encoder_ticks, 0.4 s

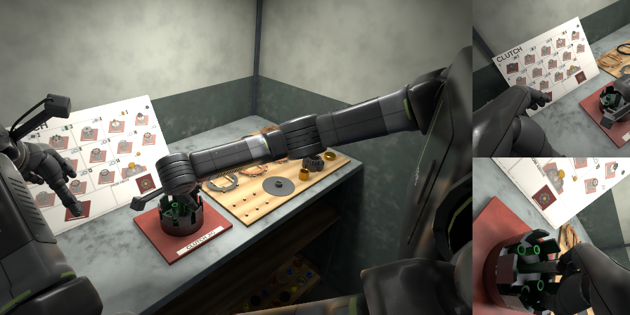R joints 58 7 -74 67 17 -107 78, 528 -112 819, -22 -33 -92, 83 -56 0, 12, tips 16 28 124, 16 66 126, 7 44 72, -10 41 62, -22 40 57. L joints 57 20 -20 75 57 -89 0, 593 148 1014, -17 -30 -94, -87 49 0, 96, tips 15 12 123, 21 -106 124, 4 -106 125, -13 -107 122, -28 -104 102. Torso joints 322. Base. Camera 132 371 1349, 41 -74 -52, -87 -50 2
2713,2127,1211,2814,2240,833,2933,12,16,28,124,16,66,126,7,44,72,-10,41,62,-22,40,57,2693,2271,1825,2900,2699,1039,2045,96,15,12,123,21,-106,124,4,-106,125,-13,-107,122,-28,-104,102,322,0,0,2048

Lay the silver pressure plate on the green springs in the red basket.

2751,2142,1241,2879,2256,760,2905,11,16,28,124,15,66,125,7,44,74,-10,41,65,-22,40,59,2693,2271,1825,2900,2699,1039,2045,96,15,12,123,21,-106,124,4,-106,125,-13,-107,122,-28,-104,102,322,0,0,2048
